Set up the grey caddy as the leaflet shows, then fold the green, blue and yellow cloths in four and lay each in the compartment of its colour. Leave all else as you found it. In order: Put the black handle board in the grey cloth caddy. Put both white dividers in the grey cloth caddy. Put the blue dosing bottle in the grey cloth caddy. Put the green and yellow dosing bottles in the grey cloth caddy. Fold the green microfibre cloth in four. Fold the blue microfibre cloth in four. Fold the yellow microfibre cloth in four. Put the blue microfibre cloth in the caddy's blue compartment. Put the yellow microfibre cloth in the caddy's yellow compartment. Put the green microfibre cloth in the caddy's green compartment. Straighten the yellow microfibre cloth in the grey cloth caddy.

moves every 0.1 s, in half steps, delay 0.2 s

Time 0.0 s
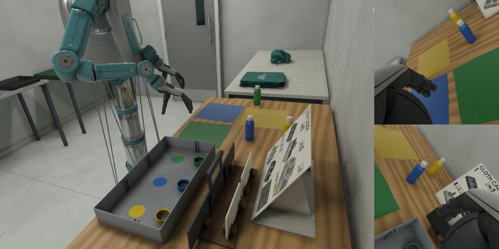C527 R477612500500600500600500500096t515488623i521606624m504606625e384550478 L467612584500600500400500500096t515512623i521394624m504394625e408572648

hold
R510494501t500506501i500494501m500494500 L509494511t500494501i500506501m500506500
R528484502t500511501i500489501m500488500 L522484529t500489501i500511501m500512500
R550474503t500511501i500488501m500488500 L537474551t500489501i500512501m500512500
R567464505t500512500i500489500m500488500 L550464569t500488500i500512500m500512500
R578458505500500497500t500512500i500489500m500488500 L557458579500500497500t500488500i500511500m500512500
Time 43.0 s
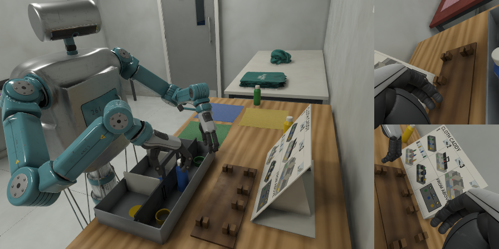C527 R478611395501600501598499521048t515515624i521579626m504579625e395601372 L508637462500600498466502594048t515485624i521422625m504422625e470611546

hold
hold
hold
B501504502
B503512506
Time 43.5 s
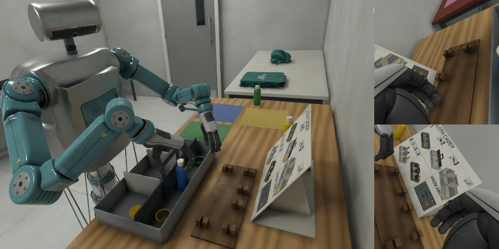C527 R479610393502600501598498519048t515515624i521579626m504579625e396600372 L509637462500600498465502594048t515485624i521422625m504422625e470611547

B506520510
B509528514
B511536518
B512543521
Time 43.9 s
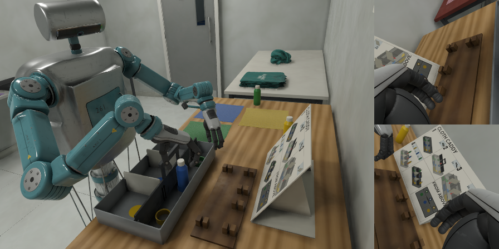C527 R485610401502600501598498521048t515515624i521579626m504579625e401600376 L514637470500600498463502593048t515485624i521422625m504422625e472611552

B513549524
B515554527
B516558529
B517561531
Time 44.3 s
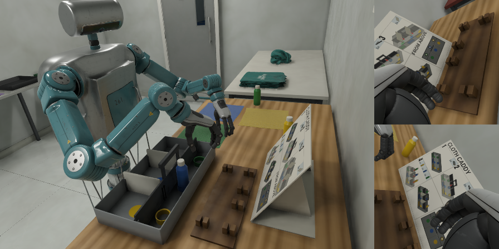C527 R504610424502600501596498527048t515515624i521579626m504579625e420600393 L528637496500600498456502590048t515485624i521422625m504422625e480611573

B518564532
B518566533
B518566533
B518565532
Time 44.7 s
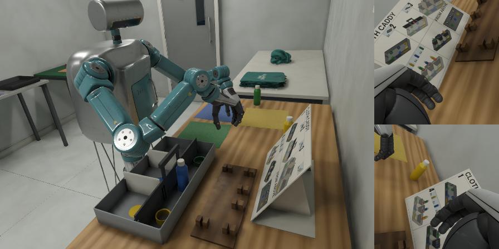C527 R528610459502600501593498537048t515515624i521579626m504579625e447600419 L544637533501600498448502585048t515485624i521422625m504422625e489611604

B517564531
B516561530
B516557529
B515552527
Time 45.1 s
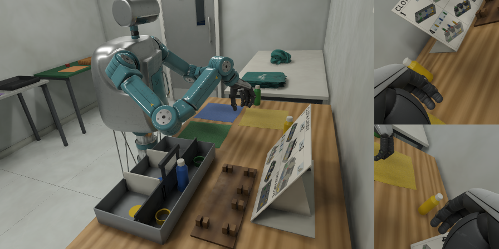C527 R548610498501600501589498546048t515515624i521579626m504579625e472600450 L557637573501600498440502580048t515485624i521422625m504422625e495611638

B513546523
B511540520
B510533517
B508526513
